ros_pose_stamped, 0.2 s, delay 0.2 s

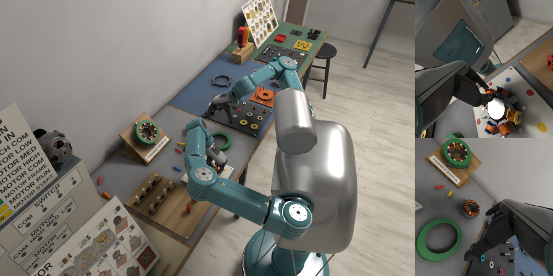R 468 -299 124, 0 0 -100, 97 -26 0, 72, tips 16 -12 123, 15 106 124, 6 43 74. L 419 -28 50, 6 1 -100, 98 -17 6, 6, tips 15 -31 124, 16 -59 126, 7 -44 63. Base. Camera 245 750 1062, 18 -68 -71, -97 -26 0
right_pose: {position: {x: 0.4683, y: -0.2992, z: 0.1235}, orientation: {x: -0.793, y: -0.609, z: 0.001, w: 0.000}}
right_gripper: {position: 0.0718}
right_thumb: {thumb_x: 0.0158, thumb_y: -0.0122, thumb_z: 0.1230}
right_index: {index_x: 0.0152, index_y: 0.1057, index_z: 0.1237}
right_middle: {middle_x: 0.0061, middle_y: 0.0434, middle_z: 0.0742}
left_pose: {position: {x: 0.4189, y: -0.0282, z: 0.0496}, orientation: {x: 0.765, y: 0.643, z: 0.024, w: 0.016}}
left_gripper: {position: 0.0060}
left_thumb: {thumb_x: 0.0146, thumb_y: -0.0309, thumb_z: 0.1244}
left_index: {index_x: 0.0159, index_y: -0.0594, index_z: 0.1260}
left_middle: {middle_x: 0.0068, middle_y: -0.0444, middle_z: 0.0631}
base: {forward: 0.0000, left: 0.0000, turn_left: 0.000}

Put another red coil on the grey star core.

right_pose: {position: {x: 0.4681, y: -0.2993, z: 0.1237}, orientation: {x: -0.793, y: -0.609, z: 0.001, w: 0.000}}
right_thumb: {thumb_x: 0.0157, thumb_y: -0.0117, thumb_z: 0.1234}
right_index: {index_x: 0.0153, index_y: 0.1066, index_z: 0.1233}
right_middle: {middle_x: 0.0061, middle_y: 0.0435, middle_z: 0.0743}
left_pose: {position: {x: 0.4189, y: -0.0281, z: 0.0495}, orientation: {x: 0.765, y: 0.643, z: 0.024, w: 0.017}}
left_gripper: {position: 0.0141}
left_thumb: {thumb_x: 0.0150, thumb_y: -0.0265, thumb_z: 0.1244}
left_index: {index_x: 0.0149, index_y: -0.0674, index_z: 0.1255}
left_middle: {middle_x: 0.0068, middle_y: -0.0429, middle_z: 0.0688}
